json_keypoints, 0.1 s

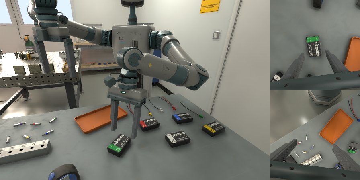R 683 -67 232, 0 0 -100, 0 100 0, 128. L 718 233 52, 17 -3 -98, -13 -99 0, 76. Camera 1085 414 395, -86 -32 -40, -36 93 1
{"right": {"points": [683.7, -66.9, 352.5, 683.4, -141.1, 232.6, 683.4, 6.9, 232.4]}, "left": {"points": [697.4, 235.9, 170.5, 711.8, 185.4, 52.5, 724.4, 280.3, 52.2]}}

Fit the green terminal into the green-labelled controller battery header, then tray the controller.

{"right": {"points": [683.4, -67.0, 352.6, 683.3, -141.1, 232.6, 683.3, 6.9, 232.5]}, "left": {"points": [697.8, 235.3, 166.7, 712.2, 184.8, 48.7, 724.7, 279.7, 48.4]}}
